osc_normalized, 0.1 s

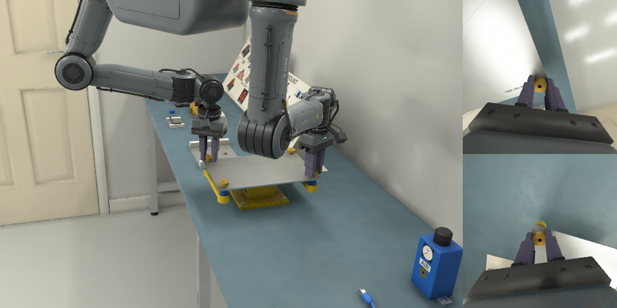R 360 -146 114, 1 0 -100, -100 1 -1, 24. L 206 125 115, 0 0 -100, -50 87 0, 24. Base. Camera -693 -855 708, 65 64 -40, 71 -70 2

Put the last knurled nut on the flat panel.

[0.000, 0.000, 0.000, 0.006, -0.002, -0.328, 1.00, 0.000, 0.000, 0.000, 0.003, -0.003, -0.326, 0.99, 0.000, 0.000, 0.000]
